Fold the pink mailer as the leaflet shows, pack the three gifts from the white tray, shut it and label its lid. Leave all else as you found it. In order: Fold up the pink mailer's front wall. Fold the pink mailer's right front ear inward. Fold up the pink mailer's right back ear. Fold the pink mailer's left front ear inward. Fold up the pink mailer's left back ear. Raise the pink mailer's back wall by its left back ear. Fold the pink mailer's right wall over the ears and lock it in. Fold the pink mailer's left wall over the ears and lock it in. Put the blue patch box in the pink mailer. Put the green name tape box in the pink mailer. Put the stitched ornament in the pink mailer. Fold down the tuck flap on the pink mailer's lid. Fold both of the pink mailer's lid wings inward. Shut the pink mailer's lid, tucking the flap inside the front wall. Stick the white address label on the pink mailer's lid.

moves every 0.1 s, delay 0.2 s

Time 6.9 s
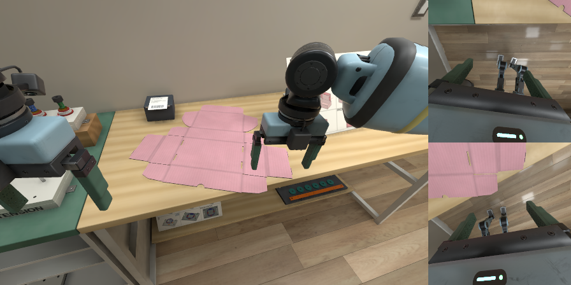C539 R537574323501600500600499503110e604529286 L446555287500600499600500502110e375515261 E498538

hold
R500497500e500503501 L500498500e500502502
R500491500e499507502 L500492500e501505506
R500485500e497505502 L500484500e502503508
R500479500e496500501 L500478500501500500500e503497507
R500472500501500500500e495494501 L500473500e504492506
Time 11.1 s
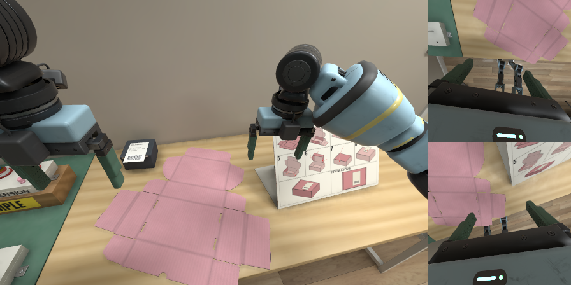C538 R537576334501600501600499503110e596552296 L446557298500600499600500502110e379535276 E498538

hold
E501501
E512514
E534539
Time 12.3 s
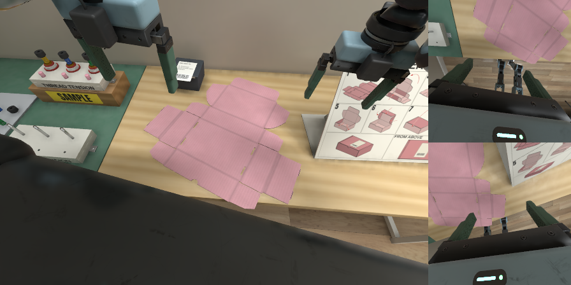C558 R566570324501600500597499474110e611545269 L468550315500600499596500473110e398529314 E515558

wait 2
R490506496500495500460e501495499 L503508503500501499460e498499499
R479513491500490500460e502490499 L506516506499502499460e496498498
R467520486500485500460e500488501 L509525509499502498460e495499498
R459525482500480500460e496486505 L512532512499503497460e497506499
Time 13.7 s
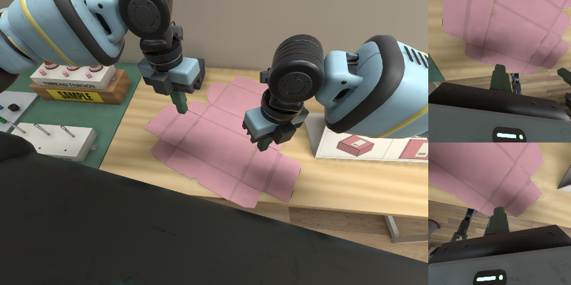C558 R526595306501600500592499540000e599546278 L481585328510599495592489461000e400540315 E516558

R454529479500478500500 L515541515499504497500
R454528479500478500500e460513511 L515540515499504496500
R455528480500478501500e460512508 L514537514499504496500
R458526482500480501500 L513533512499503497500
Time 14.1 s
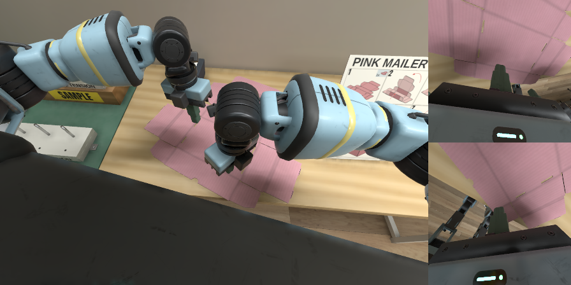C558 R506608296501600500573500569000e584554284 L488603334514599492588484456000e404550316 E516558

R468520486500484500500 L510524509500502498500
R478513490500489500500 L506516506500502498500
R489506495 L503508503
R497502498 L501503501
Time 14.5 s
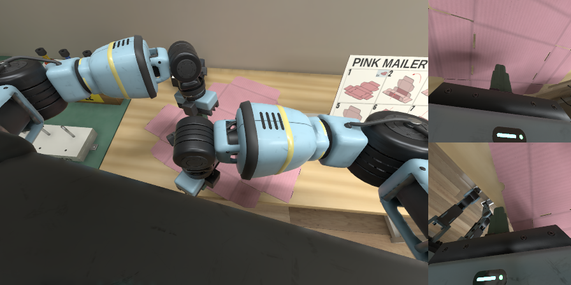C558 R490618289501600500552500586000e568559286 L493616339517598490586480452000e410557317 E516558

R500500500
hold
R500501501 L500501500
R500508501 L501511501
R501516502 L503523501
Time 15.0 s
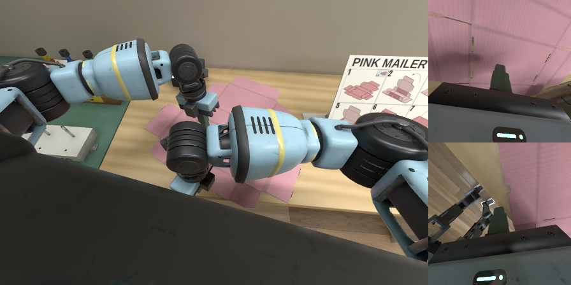C558 R488619289500600500550500587000e565560286 L493617340518598490585479452000e410559317 E516558

R501520503 L503530501
R501520504 L501529500
R501518503 L497525499
R501514502 L495520498
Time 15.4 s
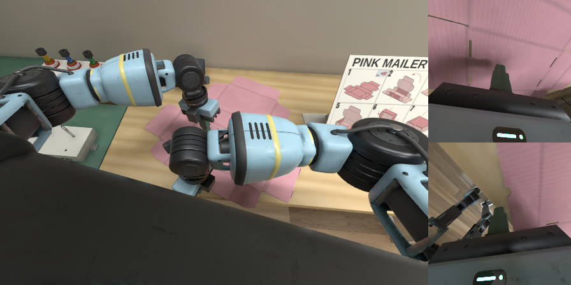C558 R488624289500600500550500587000e565563285 L494625340518598489585479452000e412562316 E516558

R501508502 L494517498
L494518498
hold
hold
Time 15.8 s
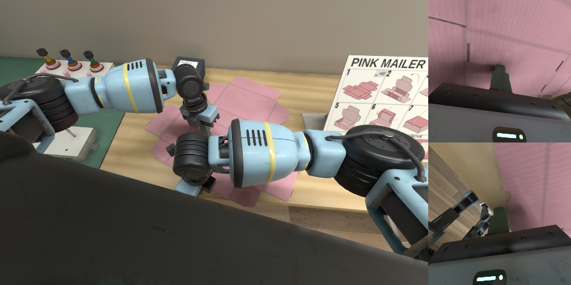C558 R488630291500600500550500587000e565566286 L494630341520598491585478451000e412565316 E516558

R505504508
R508503514
R509502515
R505500510
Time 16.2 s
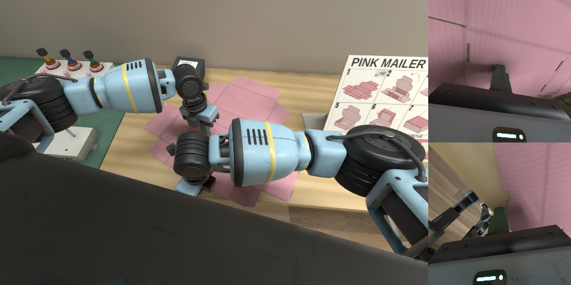C558 R489629292500600499549501587000e565566286 L494629341520597491584478451000e412565316 E516558

R504495509
R505489510
R506482512e505485505
R507477515
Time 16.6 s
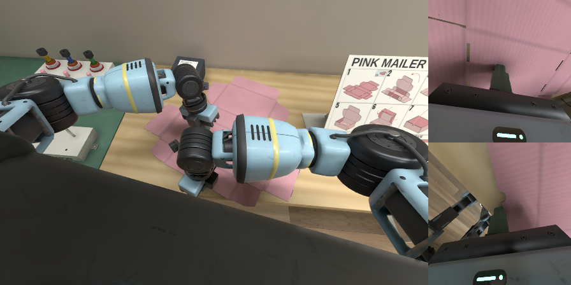C558 R490628293499600498549502587000e566565285 L494629341520597491585478451000e411565316 E516558

R510474521
R515474527
R525483532
R534495534
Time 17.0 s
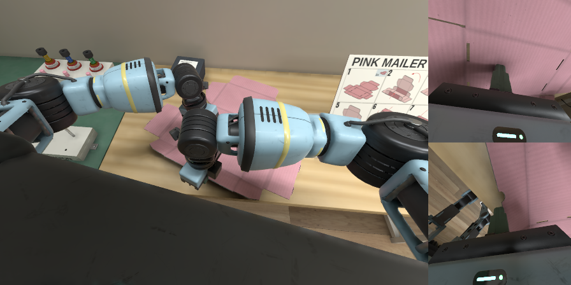C558 R492618297499600498549502587000e568559287 L494629341520598492585478452000e411565316 E516558

R542509532
R546521528 L495518496
R500502502500500500510 L502502503500500500500
R501501502499500500505 L502501503
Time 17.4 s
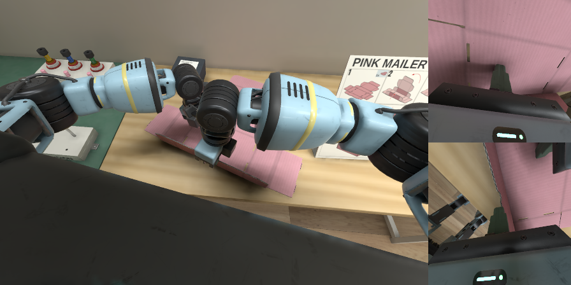C558 R499612306497600500548501588000e576555287 L494629341521597491585478451000e412565316 E516558

hold
R501502501
hold
R499499498 L500503499
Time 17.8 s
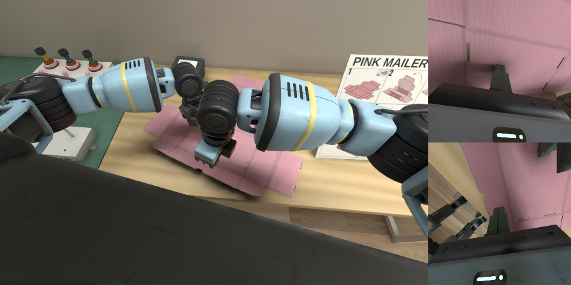C558 R499612306497600500548502588000e575555286 L494628341521597491585478452000e411565315 E516558

R494501489500499499500 L499508499499499501500
R488504478501498498500 L498513498498498502500
R484508471501498498500 L497518498498497502500
R485513472500498498500 L496521497498497502500
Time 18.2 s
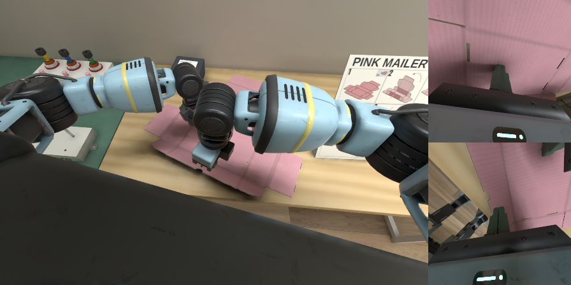C558 R497612303498600500547501588000e574555286 L494629341520598492585478452000e411565315 E516558

R491521483 L496522497
R498526498e496510498
R505516511
R509501519
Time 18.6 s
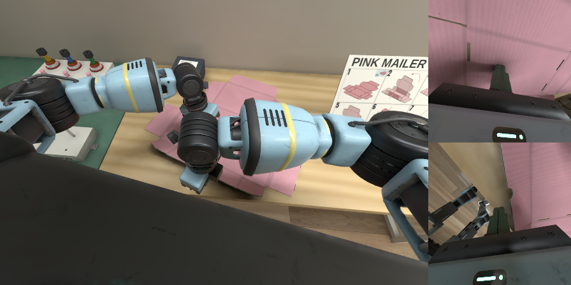C558 R492619293500600501545499589000e569559287 L494629342520598491586478454000e412565316 E516558

R512488525
R515483528
R525488531
R534497531
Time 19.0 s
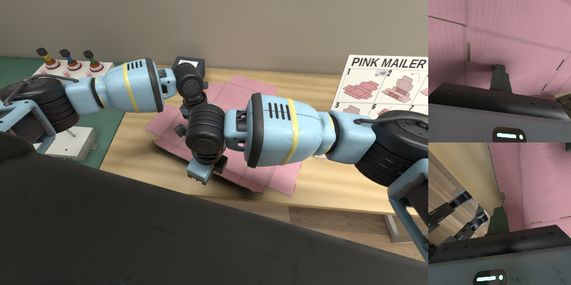C558 R496618300499600500545500589000e571558287 L494629342521597491586478454000e412566316 E516558

R536505528
R532511524
R526516521
R521520518 L496522497
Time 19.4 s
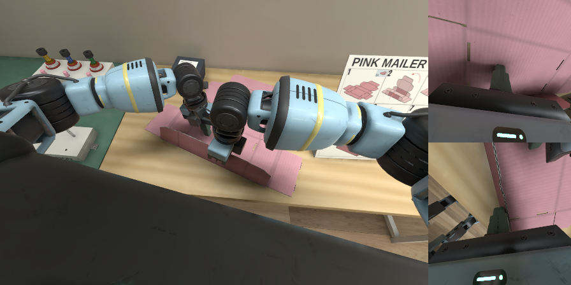C558 R507616311499600500545500589000e580556285 L494629342521597491586478454000e412565316 E516558

R515520514e504504498
R514521512
R513520510
L496522497498499503500
